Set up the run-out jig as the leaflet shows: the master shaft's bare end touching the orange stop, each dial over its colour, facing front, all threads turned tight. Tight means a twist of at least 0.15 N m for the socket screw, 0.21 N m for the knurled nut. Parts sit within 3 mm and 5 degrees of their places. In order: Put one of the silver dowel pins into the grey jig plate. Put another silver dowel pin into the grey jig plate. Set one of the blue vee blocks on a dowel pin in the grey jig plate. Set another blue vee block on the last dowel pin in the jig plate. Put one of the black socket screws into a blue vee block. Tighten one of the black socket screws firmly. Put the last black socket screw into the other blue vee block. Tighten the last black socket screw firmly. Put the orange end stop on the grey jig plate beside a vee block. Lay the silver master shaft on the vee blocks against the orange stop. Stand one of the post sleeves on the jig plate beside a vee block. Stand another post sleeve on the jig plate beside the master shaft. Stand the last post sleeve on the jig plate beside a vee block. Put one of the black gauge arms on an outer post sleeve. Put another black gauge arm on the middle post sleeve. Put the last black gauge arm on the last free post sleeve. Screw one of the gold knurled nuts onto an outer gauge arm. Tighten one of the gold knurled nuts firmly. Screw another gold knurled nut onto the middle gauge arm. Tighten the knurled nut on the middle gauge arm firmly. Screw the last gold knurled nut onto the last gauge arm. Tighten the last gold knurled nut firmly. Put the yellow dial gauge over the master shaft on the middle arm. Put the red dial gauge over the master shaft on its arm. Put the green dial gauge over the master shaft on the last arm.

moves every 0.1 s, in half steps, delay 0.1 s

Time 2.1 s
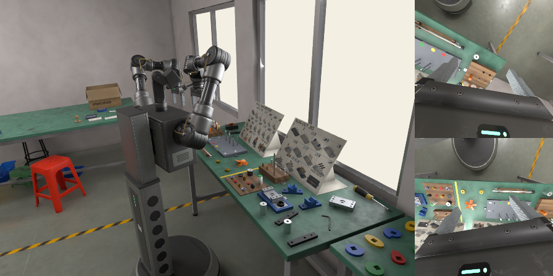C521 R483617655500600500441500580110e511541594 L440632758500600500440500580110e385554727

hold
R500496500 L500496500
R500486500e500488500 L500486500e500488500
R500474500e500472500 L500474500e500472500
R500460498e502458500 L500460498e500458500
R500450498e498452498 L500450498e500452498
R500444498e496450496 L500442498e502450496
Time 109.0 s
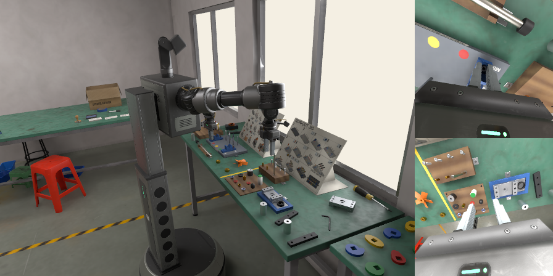C521 R568656575500600500536500407041e559570518 L495699743502600501448500585012e448602772

L500498498502588500500
L500498498502612500500e508484500
L500498498504612502500
L500498498504614502500
L500498498504612500500e510484499
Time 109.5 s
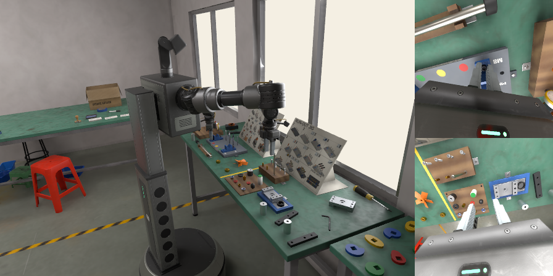C521 R568656575500600500536500407041e559570518 L495699743502600501532498595012e449599772

L500498500502614500500
L500498500502614500500
L500498500504614502500e512484497
L500498500504614500500
L500498500504614500500e512480497
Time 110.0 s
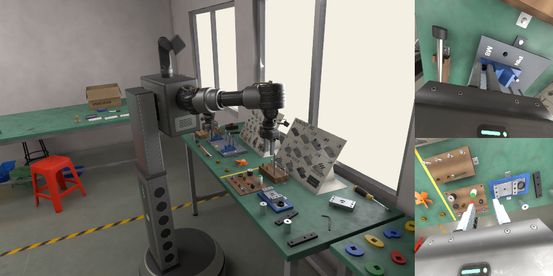C521 R568656575500600500536500407041e559570518 L495699743502600501597498525012e452595772

L500498500502612500500
L500498500504614500500
L500498500504614500500e514484495
L500498500504614502500
L500498500502612502500e502494500
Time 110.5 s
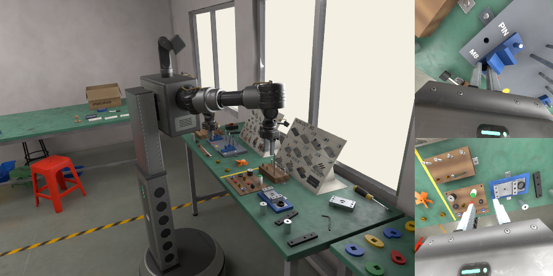C521 R568656575500600500536500407041e559570518 L494699743502600501574499432012e454591771

L502498500502612502500
L502498500502604500510
L502498500502570500505
hold
hold
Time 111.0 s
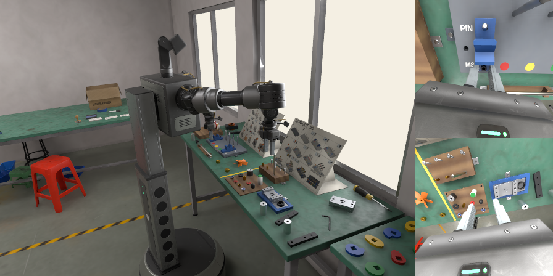C521 R568656574500600500536500407041e559570518 L495699743502600501513501401020e455590771

L498500500
hold
hold
hold
hold
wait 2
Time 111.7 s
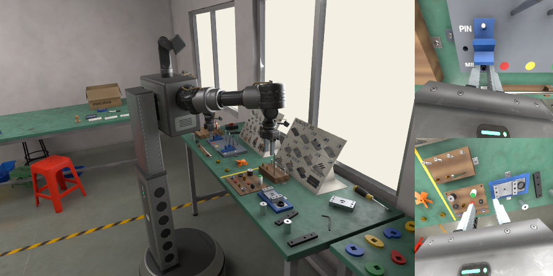C521 R568656574500600500536500407041e559570518 L495699743502600501513501401017e455590771

hold
hold
L500500502
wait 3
L498474500500488500500
L498452500500468500500
L500456500498434498500
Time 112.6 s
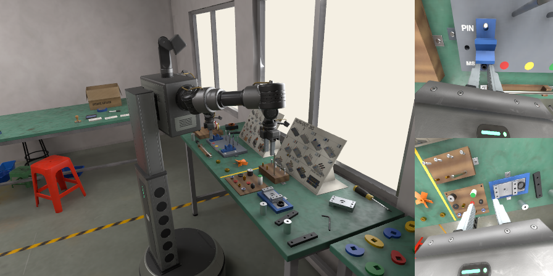C521 R568656575500600500536500407041e559570518 L494694743502600501522501403017e454587771

L500482498498402498500
L500500498496386500500e490512504
L500502500496382500500
L500500502498382500500
L500500500498382500500e492514502
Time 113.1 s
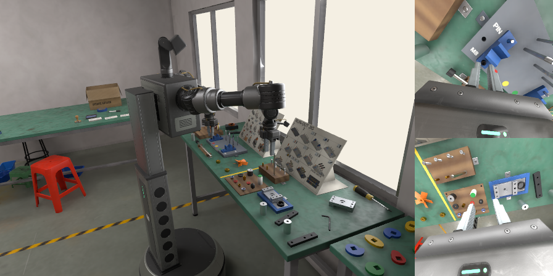C521 R568656575500600500536500407041e559570518 L495692743502600501592498461017e451590772

L500500500498382498500
L500500500498380498500
L500500500498382500500e496514500
L500500500496384500500
L500500498496382498500e496508500
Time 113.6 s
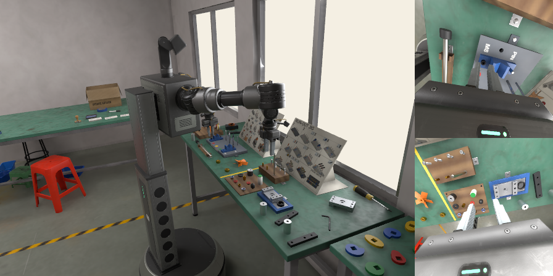C521 R568656575500600500536500407041e559570518 L495692743502600501581498558017e449593773

L498500500498380498500
L498500500498382500500
L498500500496382500500
L500500500496382500500e496510500
L502504502498388498500
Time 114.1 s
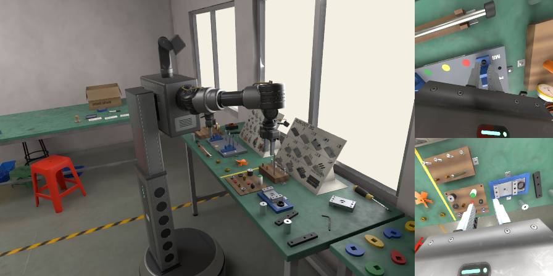C521 R568656574500600500536500407041e559570518 L494692743502600500491500600017e447597773

L502522500498412498500
L500540500498442500500
L498538500500472500500
L500522500500490500483
hold
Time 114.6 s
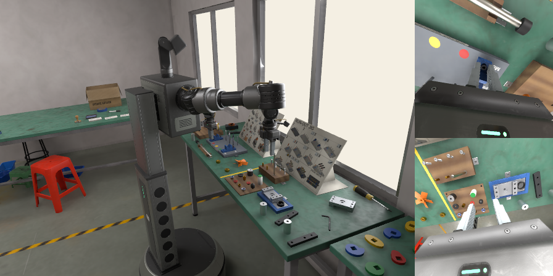C521 R568656575500600500536500407041e559570518 L494699743502600501448500585017e447602772

L500502498
hold
hold
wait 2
L500500500502542500500
L500500500502584500500e508486500
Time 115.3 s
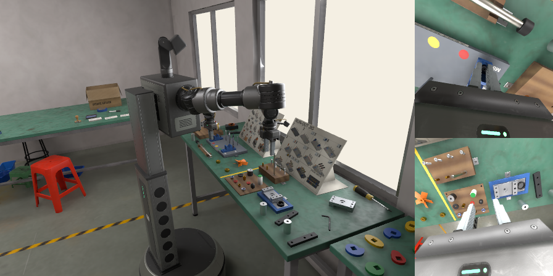C521 R568656574500600500536500407041e559570518 L495699743502600501455500589012e447602772

L500500500502608502500
L500500500502608502500
L500500500504608500500
L500500500504608500500e510482499
L500500500504610500500
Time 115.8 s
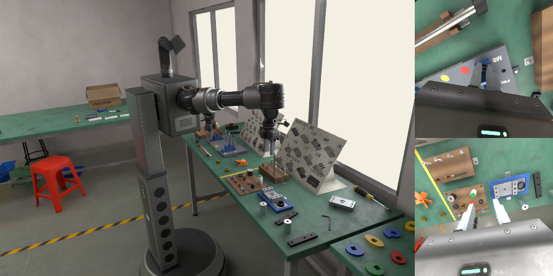C521 R568656574500600500536500407041e559570518 L495699743503600500545498589012e449599772

L500500500504610502500
L500500500504608502500
L500500500502608500500e508482500
L500500500502610500500
L500500500502610500500
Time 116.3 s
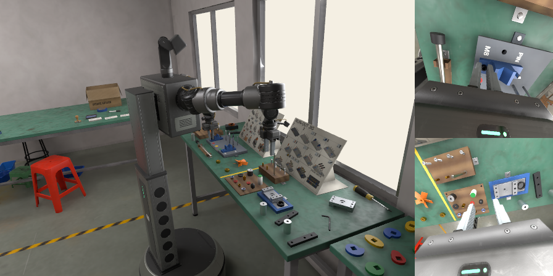C521 R568656574500600500536500407041e559570518 L495699743502600501599498515013e452595772

L500500500502610500500
L500500500502608500500e510484498
L500500500504608502500
L500500500504610502500
L500500500502608500500e498502500
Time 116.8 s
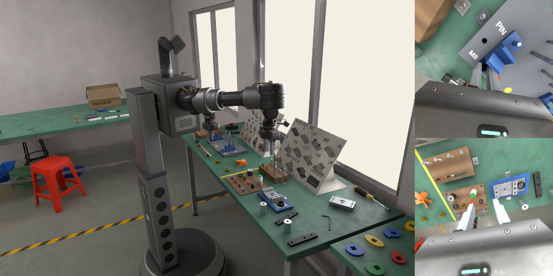C521 R568656574500600500536500407041e559570518 L494699743502600501570500429013e455591771

L500498500502602500500
L500498500500570500500
L500500500500536500500
L500500500500512500500
L500500500500506500500
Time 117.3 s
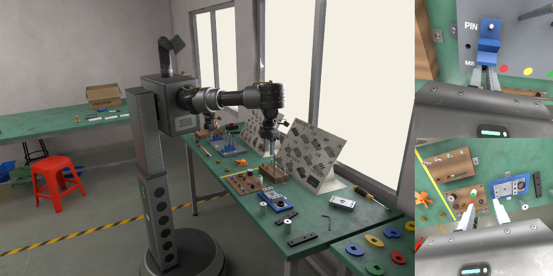C521 R568656574500600500536500407041e559570518 L494699743502600501525500403012e454591771

L500500500500504500500
hold
hold
L500500500500516500500
L500500500502532500500e496502502
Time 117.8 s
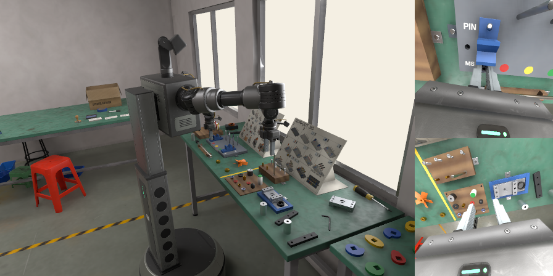C521 R568656574500600500536500407041e559570518 L494699743502600501521500402012e454591771

L500500500502542500500e494508502
L500500500500540500500
L500500500500528500500
L500500500500516500500
L498500500500510500500
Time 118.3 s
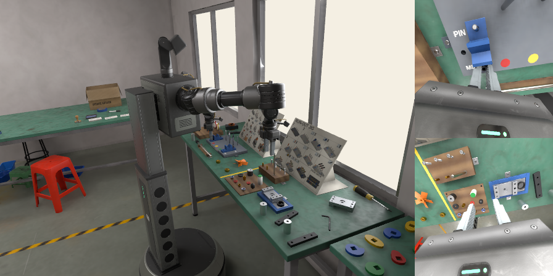C521 R568656574500600500536500407041e559570518 L495699743503600501494501400012e454592771

L498500500500508500500
hold
hold
L500500500500500500510
L500500500500500500505
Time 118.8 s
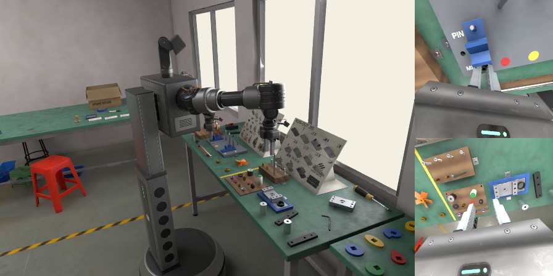C521 R568656574500600500536500407041e559570518 L495699743503600500490501400012e454592771

hold
hold
hold
hold
L500500500500470500500
L500500500500438500500
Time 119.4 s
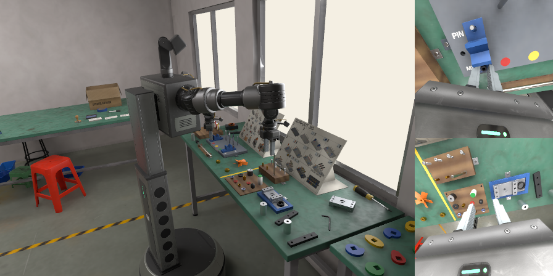C521 R568656574500600500536500407041e559570518 L495699743503600501497501400017e454592771

L498500500498420500500
L498500500498418500500
L500498500498418500500
L502500500498424500500
L500500500500452500500
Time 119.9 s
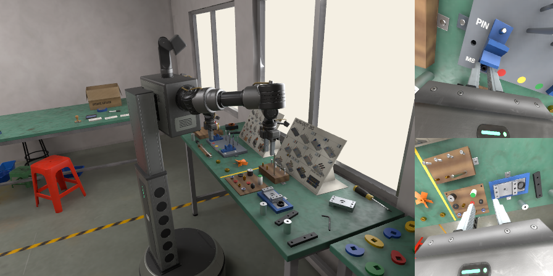C521 R568656574500600500536500407041e559570518 L495699743502600501561499421017e451595772

hold
L498500500500500500500
L500500500500504500500
hold
hold
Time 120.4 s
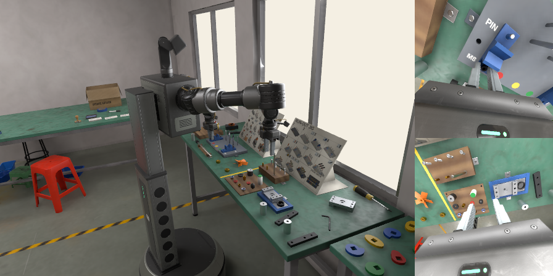C521 R568656574500600500536500407041e559570518 L495699743502600501567499425017e451596772

L500500500500502500500
L500500500500504500500
hold
hold
L500500500500500500483
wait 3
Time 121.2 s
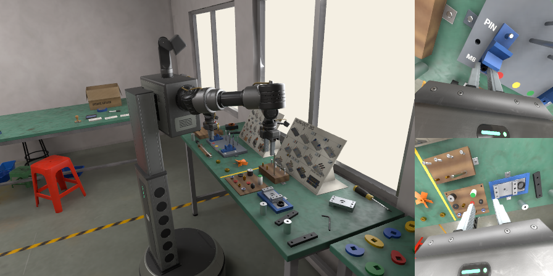C521 R568656574500600500536500407041e559570518 L495699743502600501565499424017e451596772

hold
hold
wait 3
L498498500500502498500
L498498500500504498500
L498500500500504500500
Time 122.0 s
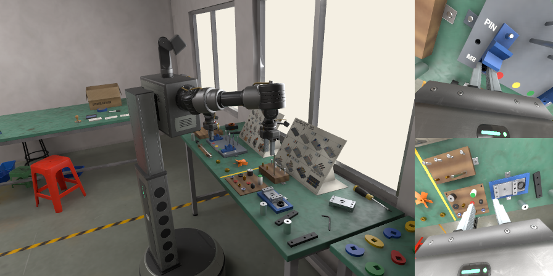C521 R568656574500600500536500407041e559570518 L495699743503600501565499424012e451596772

hold
hold
hold
L500500500500520500500e504490500
L500500500500536500500
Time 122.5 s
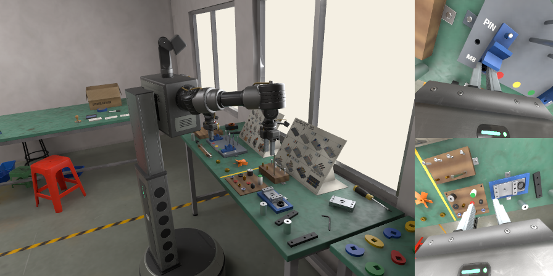C521 R568656574500600500536500407041e559570518 L495699743503600501561499421012e451595772

L500500500500532500500
L500500500500516500500
L500500500500506500500
L500500500500504500500
hold
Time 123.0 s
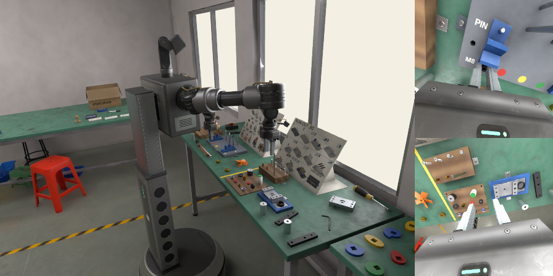C521 R568656575500600500536500407041e559570518 L494699743502600500548499412012e452594772

hold
L500500500502518500500
L500500500502534500500
L500500500500530500500
L500500500500516500500
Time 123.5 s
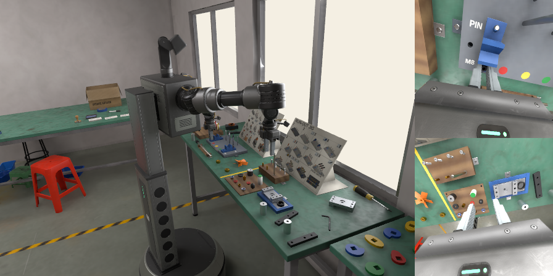C521 R568656574500600500536500407041e559570518 L494699743502600501533500406012e452594772

L500498500500506500500
L500498500500504500500
hold
hold
hold
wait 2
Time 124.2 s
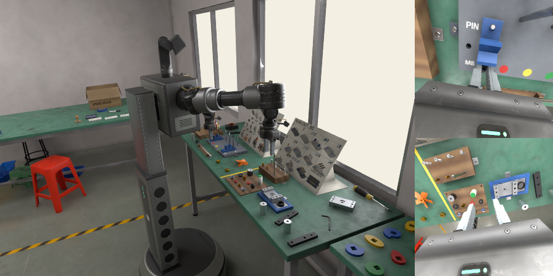C521 R568656574500600500536500407041e559570518 L494699743502600501530500404012e452594771

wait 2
L502498500500520500500
L502498500502536500500
L500498500502530500500
L500498500500514500500
L500498500500506500500
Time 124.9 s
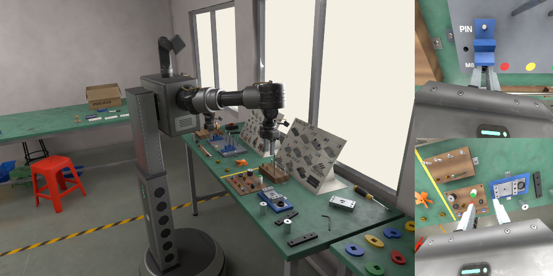C521 R568656575500600500536500407041e559570518 L495699743502600501513500401012e453593771

L500498500500504500500
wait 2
L500494500
L500492500
L500488500
hold
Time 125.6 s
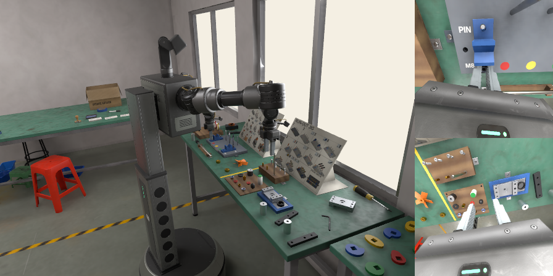C521 R568656575500600500536500407041e559570518 L495699743502600500511500401012e453593771

L500486500
hold
hold
L500484500
L500480500
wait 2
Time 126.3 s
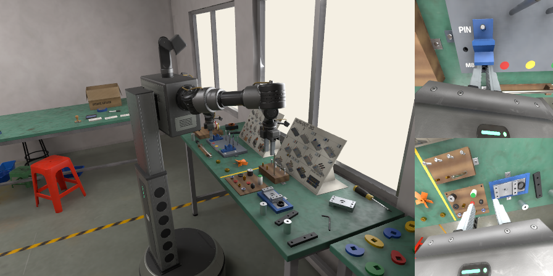C521 R568656575500600500536500407041e559570518 L495698743502600500510500401011e452592772

hold
L500488500502500500510
L500488500502500500506
hold
L498490498500500500500
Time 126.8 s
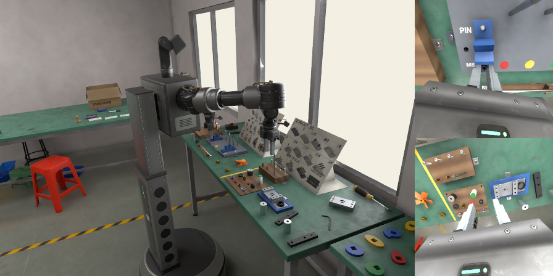C521 R568656575500600500536500407041e559570518 L495696743503600501511501401017e453591772

L496490498
L498474500
L498446504500498500500e490460506
Re500500502 L495422510500494500500e480442509
L483416529500486500509e459440516
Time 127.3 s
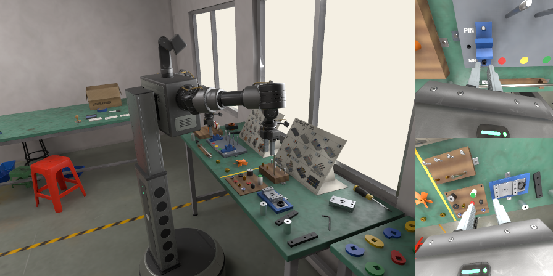C521 R568656575500600500536500407041e559570518 L494686744503600501512501401017e450584773

L471432556498476502500e437454521
L460458580498466502500e425470522
L455484594498458502500
L453498596498456502500
L453500596500456502500
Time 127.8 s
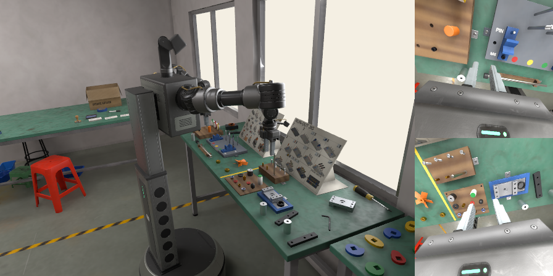C521 R568656575500600500536500407041e559570518 L485677763501600500540499409026e433578778

L453498598500456502500
L453500596500458502500
L453510594500458502500
L456524590500460500500
L466544572500468500500
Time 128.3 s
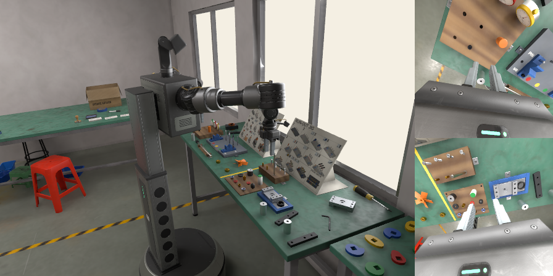C521 R568656574500600500536500407041e559570518 L474679787500600499571499430026e420580779

L476562547502480502500
L489564523502490502500e516526497
L496550508
L500526500
L500510498
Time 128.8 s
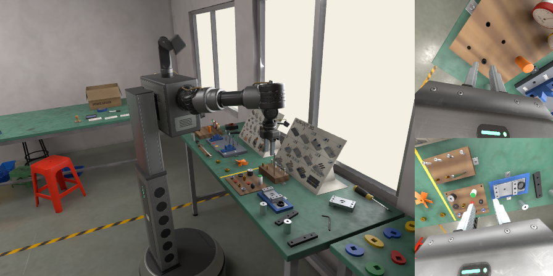C521 R568656574500600500536500407041e559570518 L470691794499600500578500437026e422586779

hold
L500500500
hold
hold
hold
L500518500
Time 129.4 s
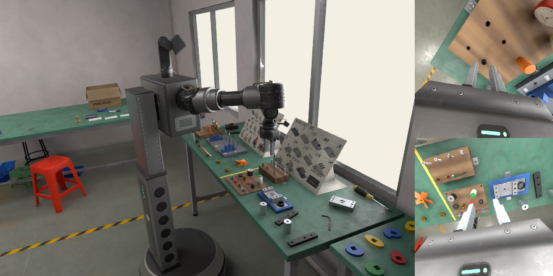C521 R568656574500600500536500407041e559570518 L470692794500600500578500437026e423587779

L500534500
L500540500
L502530500500500498500
L502516500
hold
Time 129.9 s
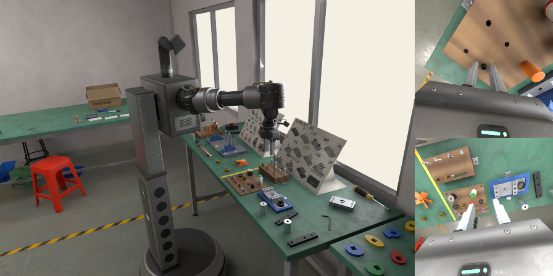C521 R568656575500600500536500407041e559570518 L471699794500600500578500437026e424591779

L500500500500500500500
L500500500500500500474
hold
hold
hold
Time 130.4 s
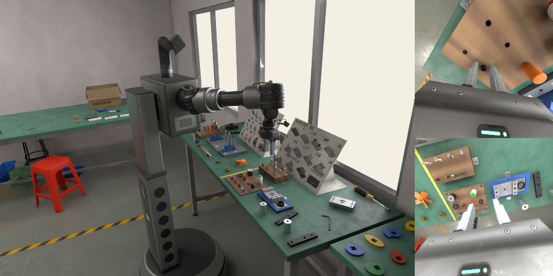C521 R568656575500600500536500407041e559570518 L471699794500600500578500437015e425591779

hold
hold
L500496500
L500480500
L500458500
L498434500
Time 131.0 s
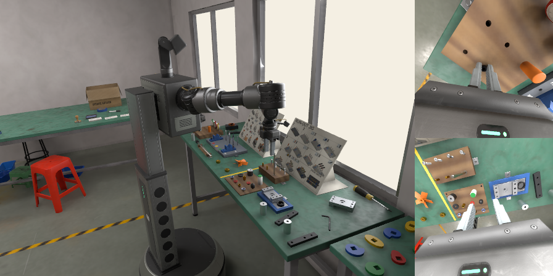C521 R568656575500600500536500407041e559570518 L471697794501600500578500437012e423589779

L500416498
L505402490
L513400473e488448499
L525424441e506456498
L538456412
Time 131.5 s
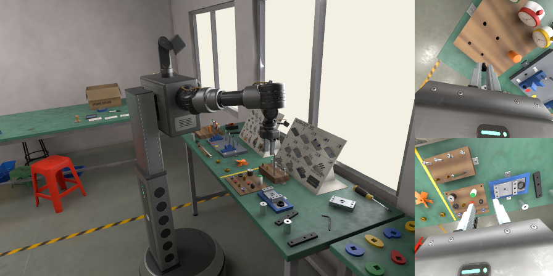C521 R568656575500600500536500407041e559570518 L472675790501600500578499437012e418578779

L547484394498502502500
L549496389
L549500389498502500500
L547500392500502500500
L547500390e583496484
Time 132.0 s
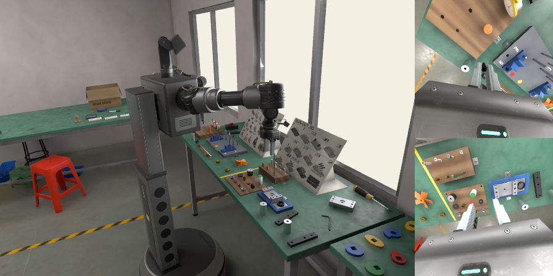C521 R568656575500600500536500407041e559570518 L484671764500600500577500436012e432577778

L549500389498502500500e591494477
L551498389
L549500391500502500500
L547500390500502500500
L546500388
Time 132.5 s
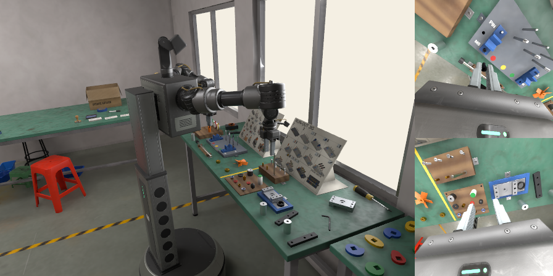C521 R568656574500600500536500407041e559570518 L496671736500600500576500435012e456577770

L547498392498502500500e599500443
L549500389e599496437
L549502389500502500500e597500431
L547506392
L543526398500502500500
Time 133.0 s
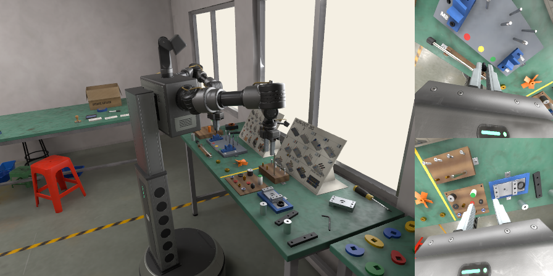C521 R568656574500600500536500407041e559570518 L507671708500600500575500434012e481578753

L540550410
L527574437500502498500
L516582463
L505570486
L502548498
